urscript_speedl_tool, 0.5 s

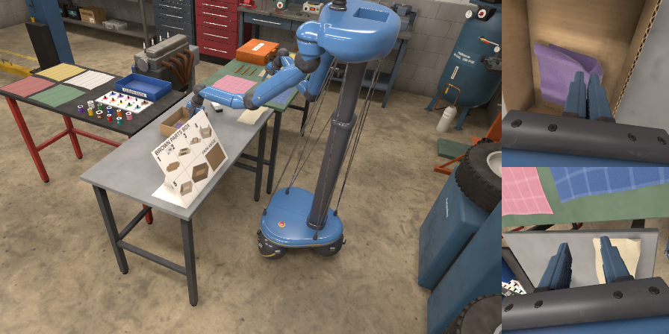R 158 931 2090, -38 91 17, 83 42 -37, 41. L -291 1028 1697, -27 96 12, 87 29 -39, 7. Base. Camera 1093, 4 62 78, 100 -6 0

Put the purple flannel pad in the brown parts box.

speedl(in_tool([0.000, 0.000, 0.000, 0.00, 0.00, 0.00]), a=5) # right
rq_move(143) # right
speedl(in_tool([0.007, 0.007, 0.029, -0.02, 0.00, 0.00]), a=5) # left
rq_move(231) # left
set_base([0.000, 0.000, 0.000])
